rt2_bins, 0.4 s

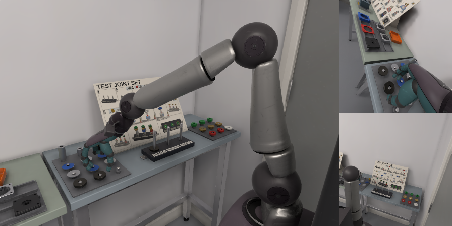R 526 225 39, 0 0 -100, 87 50 0, 50, tips 15 14 125, 24 79 126, 6 80 125, -10 40 66, -21 39 59. Base. Camera -28 547 428, 61 -73 -32, -76 -64 3

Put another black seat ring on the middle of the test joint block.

0 128 128 128 128 128 128 121 128 128 128 128 128 128 128 128 128 128 128 128 128 128 128 128 128 128
